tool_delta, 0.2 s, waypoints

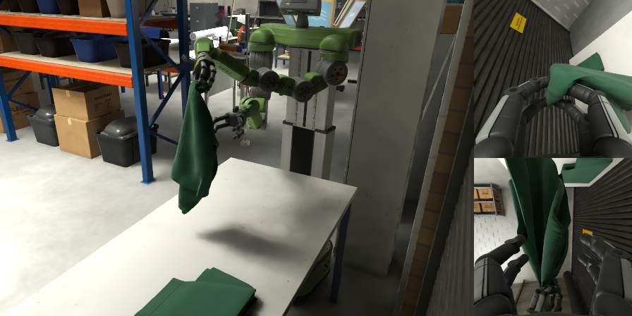R -51 542 1493, -45 16 -88, 89 0 -45, 86, tips 18 -51 147, 18 51 147, -18 51 147, -18 -51 147. L -116 325 1372, 6 37 -93, -47 83 30, 1, tips 18 10 144, 18 -7 144, -18 -9 144, -18 6 142. Base. Camera 1702, 0 41 91, 100 -1 0

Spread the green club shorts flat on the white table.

R493502514498499500504t500498500i500503500m500502500r500497500 L500499499500500500499t500477486i500534477m500534477r500469480
